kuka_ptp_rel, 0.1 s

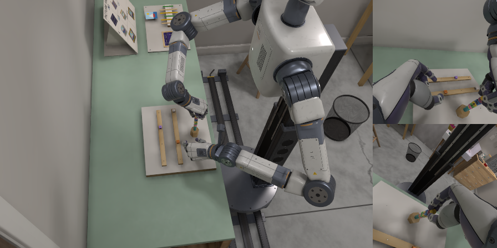R joints 61 15 -90 91 97 -90 -102, 339 -2 187, 0 0 -100, -100 3 0, 7, tips 15 34 124, 24 53 126, 7 58 125, -10 40 66, -22 40 59. L joints -20 45 -21 124 33 -27 58, 381 133 191, 7 -74 -67, -100 -10 0, 20, tips 15 -22 124, 15 -71 126, 6 -43 74, -10 -41 66, -21 -39 59. Torso joints 896. Base. Camera 541 828 1388, -10 -55 -83, -99 14 3

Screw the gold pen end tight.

R: PTP_REL {A1 -1.88, A2 3.39, A3 1.78, A4 3.18, A5 -1.97, A6 5.73, A7 9.61}
R: GRIP(0.0)
R: SET_thumb({thumb_x 0.3, thumb_y 2.1, thumb_z -1.1})
R: SET_index({index_x -0.3, index_y -1.7, index_z -0.5})
R: SET_middle({middle_x 0.0, middle_y -1.2, middle_z -0.1})
R: SET_little({little_x 0.5, little_y 0.0, little_z -1.0})
L: PTP_REL {A1 0.00, A2 0.09, A3 0.00, A4 -0.05, A5 0.10, A6 0.10, A7 -0.01}
L: GRIP(20.0)
